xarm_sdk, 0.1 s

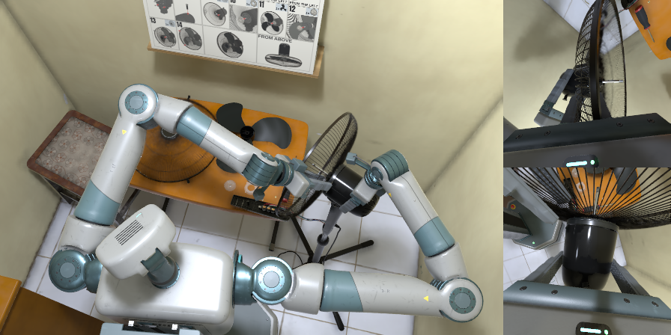R 382 -476 983, 12 15 -98, 83 -56 1, 108. L 379 -371 1059, 22 -67 -71, 77 57 -30, 24. Base. Camera -163 -246 2259, 43 6 -90, 8 -100 -3
right.set_servo_cartesian([381.7, -476.0, 983.2, 179.2, -10.9, 55.7])
right.set_gripper_position(715)
left.set_servo_cartesian([379.4, -371.5, 1059.4, -157.3, 39.4, 141.4])
left.set_gripper_position(161)
base.move(0.0, 0.0, 0.0)

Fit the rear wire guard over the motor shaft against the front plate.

right.set_servo_cartesian([381.5, -475.6, 982.9, 179.4, -11.3, 55.8])
right.set_gripper_position(649)
left.set_servo_cartesian([383.8, -365.2, 1060.3, -157.4, 39.4, 141.4])
left.set_gripper_position(4)
base.move(-0.1, -0.1, 0.0)
